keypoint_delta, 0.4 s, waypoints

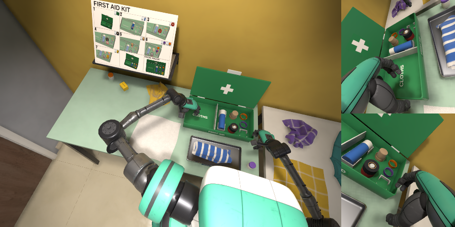R 526 893 329, 1 100 4, 25 -4 97, 62, tips 15 9 125, 24 86 126, 6 85 125, -10 40 66, -21 39 60. L 156 874 485, 0 100 1, -98 1 -20, 61, tips 15 -9 125, 24 -85 125, 7 -84 126, -10 -40 66, -22 -39 59. Base. Camera 1019, 5 87 48, 100 -5 0

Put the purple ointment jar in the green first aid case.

R504525414498496486497503496t500500500i500500500m500500500r500500500l500500500 L500500500495500499504500501t500501500i500500500m500500500r500500500l500500500 B500500500
